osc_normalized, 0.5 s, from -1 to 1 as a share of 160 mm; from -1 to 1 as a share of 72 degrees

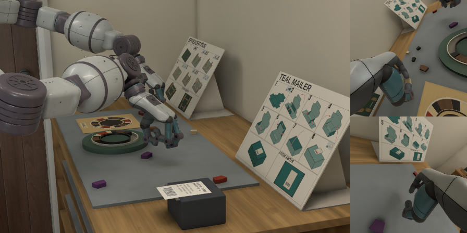R 750 -127 960, 0 2 -100, 76 -65 -1, 14, tips 24 34 133, 26 83 136, 9 54 93. L 753 327 958, -3 3 -100, -81 58 5, 7, tips 24 -37 133, 27 -74 135, 9 -55 81. Base. Camera 611 -1755 1506, 11 96 -27, 99 -12 -2

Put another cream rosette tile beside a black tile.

[0.501, -0.606, -0.053, -0.003, 0.001, -0.265, 0.77, 0.000, 0.000, 0.000, 0.000, 0.000, 0.000, 0.000, 0.000, 0.000, -0.207, -0.447, 0.000, 0.012, 0.027, 0.382, 1.00, 0.000, 0.000, 0.000, 0.000, 0.000, 0.000, 0.000, 0.000, 0.000, 0.000, 0.000, 0.000]
